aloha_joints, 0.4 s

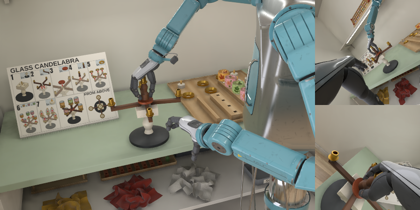R joints 99 43 -125 104 48 -34 64, 509 -184 187, 0 -1 -100, 91 41 -1, 24, tips 15 27 125, 24 67 126, 7 65 126. L joints -24 29 -13 133 45 -32 -28, 325 114 173, 39 -37 -84, -62 57 -54, 96, tips 15 12 123, 21 -106 124, 4 -106 125. Torso joints 419. Base. Camera 171 1050 763, 21 -87 -44, -98 -19 -8
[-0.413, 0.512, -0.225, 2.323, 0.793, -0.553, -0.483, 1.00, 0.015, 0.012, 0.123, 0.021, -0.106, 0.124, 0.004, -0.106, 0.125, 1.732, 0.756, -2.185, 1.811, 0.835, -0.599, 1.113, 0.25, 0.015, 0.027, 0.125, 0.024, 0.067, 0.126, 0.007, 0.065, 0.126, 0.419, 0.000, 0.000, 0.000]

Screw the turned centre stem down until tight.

[-0.412, 0.512, -0.220, 2.330, 0.792, -0.561, -0.478, 1.00, 0.015, 0.012, 0.123, 0.021, -0.106, 0.124, 0.004, -0.106, 0.125, 1.618, 0.644, -2.021, 1.855, 0.721, -1.181, 1.776, 0.07, 0.016, 0.039, 0.122, 0.023, 0.063, 0.124, 0.007, 0.061, 0.124, 0.417, 0.000, 0.000, 0.000]
